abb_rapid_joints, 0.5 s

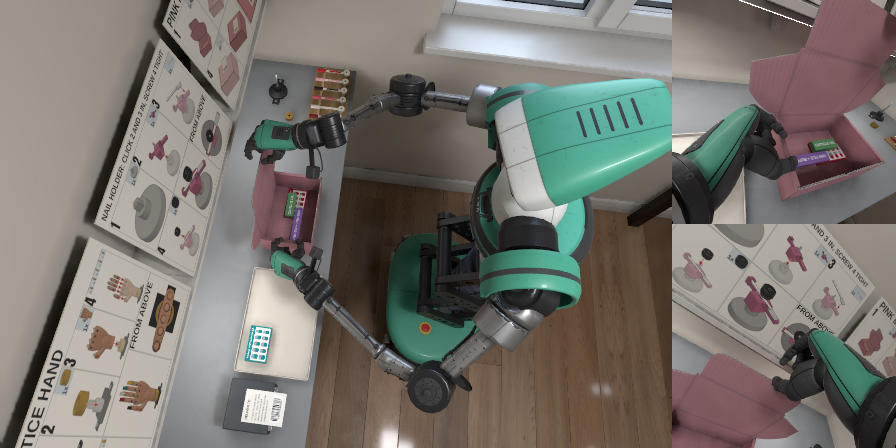R joints 77 20 -52 91 19 -80 50, 667 -49 320, 42 1 -91, 91 -1 42, 10, tips 15 29 124, 16 65 125, 6 44 74, -10 40 66, -21 39 59. L joints 50 47 -57 93 75 -27 48, 585 72 92, 1 -79 -61, -100 -1 0, 20, tips 16 -23 124, 16 -71 125, 7 -44 74, -10 -40 66, -22 -39 59. Torso joints 243. Base. Camera 440 517 1324, 2 -38 -92, -99 -12 3
T_ROB_R: MoveAbsJ [77.2,20.2,-52.3,91.2,18.9,-80.5,50.1], vmax, fine, tool0;
T_ROB_R: g_MoveTo 10.4;
T_ROB_R: Set_thumb [15.3,28.8,124.2];
T_ROB_R: Set_index [15.6,64.8,125.3];
T_ROB_R: Set_middle [6.2,43.6,74.5];
T_ROB_R: Set_ring [-9.9,39.9,65.9];
T_ROB_R: Set_little [-21.3,39.3,59.5];
T_ROB_L: MoveAbsJ [49.9,46.7,-57.4,93.1,74.6,-26.6,47.7], vmax, fine, tool0;
T_ROB_L: g_MoveTo 19.6;
T_ROB_L: Set_thumb [15.9,-22.8,124.5];
T_ROB_L: Set_index [15.6,-71.1,125.4];
T_ROB_L: Set_middle [6.5,-43.7,73.7];
T_ROB_L: Set_ring [-9.6,-40.1,66.1];
T_ROB_L: Set_little [-21.7,-38.9,59.3];
Set_torso [243.4];
Set_base [0.0,0.0,0.0];

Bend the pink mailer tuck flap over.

T_ROB_R: MoveAbsJ [74.2,21.1,-53.1,92.2,17.0,-78.6,51.4], vmax, fine, tool0;
T_ROB_R: g_MoveTo 4.3;
T_ROB_R: Set_thumb [15.4,34.3,123.1];
T_ROB_R: Set_index [15.7,59.9,124.2];
T_ROB_R: Set_middle [6.2,43.6,73.5];
T_ROB_R: Set_ring [-9.9,40.9,65.9];
T_ROB_R: Set_little [-20.9,39.1,58.9];
T_ROB_L: MoveAbsJ [49.8,46.2,-57.7,92.0,76.3,-26.6,45.5], vmax, fine, tool0;
T_ROB_L: g_MoveTo 19.2;
T_ROB_L: Set_thumb [13.9,-22.8,124.5];
T_ROB_L: Set_index [13.6,-69.9,125.4];
T_ROB_L: Set_middle [6.5,-43.9,73.5];
T_ROB_L: Set_ring [-9.6,-40.0,66.2];
T_ROB_L: Set_little [-21.6,-38.9,59.4];
